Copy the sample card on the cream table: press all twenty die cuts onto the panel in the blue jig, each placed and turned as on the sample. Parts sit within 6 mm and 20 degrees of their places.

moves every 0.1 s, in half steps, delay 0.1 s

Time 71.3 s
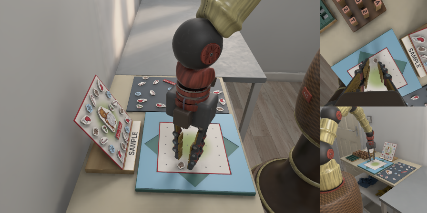C538 R515607346501600499415501553027e587468378

R468486606500510500500
R468488606500510500500
R468490606500510500500
R469492604502508501500
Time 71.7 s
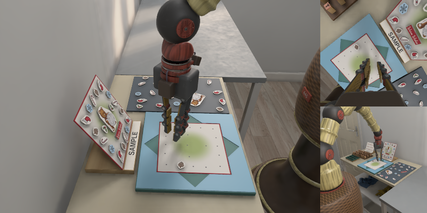C538 R508605367501600498419502558023e584467390

R471496605502508501500
R468496606502508501500
R468496606500510500500
R468498606500510500500
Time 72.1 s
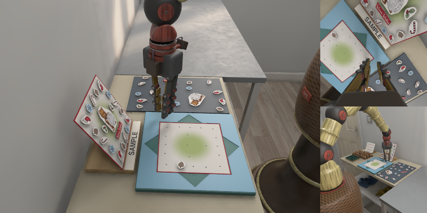C538 R501605389501600499422502563023e581468401

R470502607502510501500
R468504606502510501500
R467506603502508501500
R469508604502508501500
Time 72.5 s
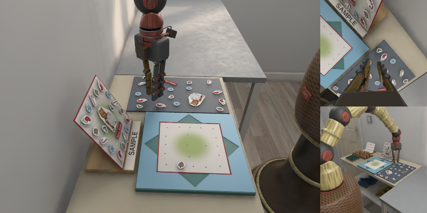C538 R494606411501600498427502568023e577471412

R469510604502510501500
R470510602501510503500
R477508579
R487506553
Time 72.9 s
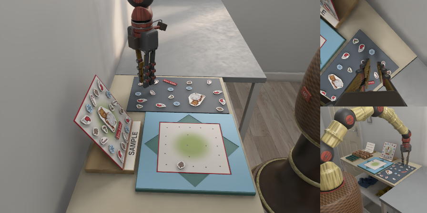C538 R487609434501600499432502573023e573480426

R495502524
R499500508
hold
R503498499500502500500
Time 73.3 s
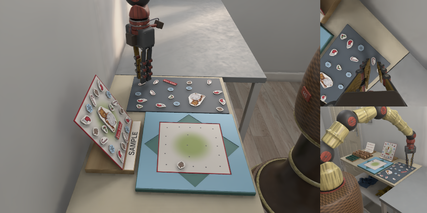C538 R485610439500600499432501573023e572481427

hold
R502496501500500500500
R504498501
R504508501
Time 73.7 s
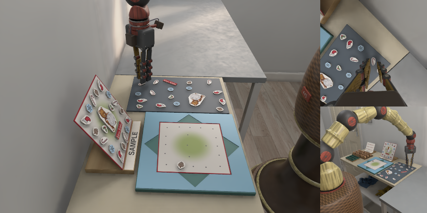C538 R485610439501600499433501574023e572482427

R504518500
R504520501
R502514501500500500487
R502506501
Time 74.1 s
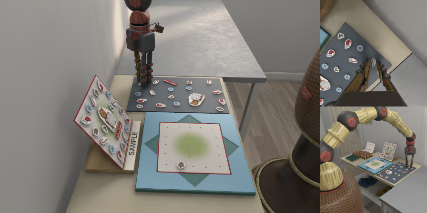C538 R486614439501600499432501574023e571484427

hold
hold
hold
hold
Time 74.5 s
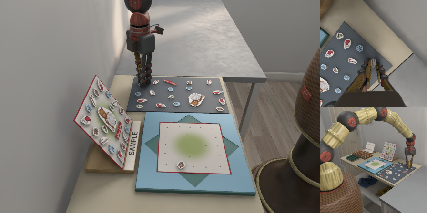C538 R486614439501600499432501574014e571484427

hold
R502496501500500500495
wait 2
R502480501
R503464497
R512462477499498502500
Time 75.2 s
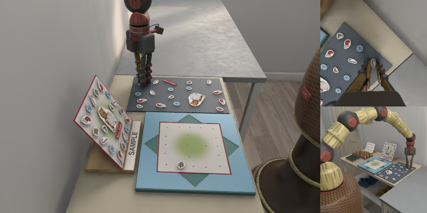C538 R486614439501600499432501574014e571484427

R525476449500496500500
R534484421500492500500
R538484405501492498500
R540486400501492498500
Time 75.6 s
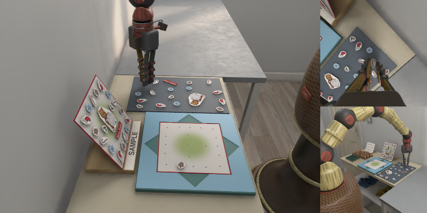C538 R490608427500600499430501571014e575475419

R542486400498492499500
R542488400498492499500
R541488402498492499500
R541492402498492499500
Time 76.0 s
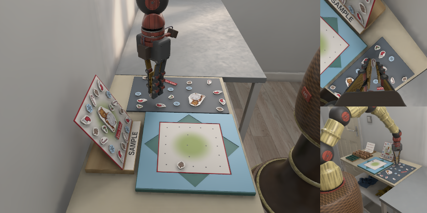C538 R497606408500600500426500568014e579470411

R539494402498492499500
R539494402498492499500
R540496400498490499500
R542500400498490499500
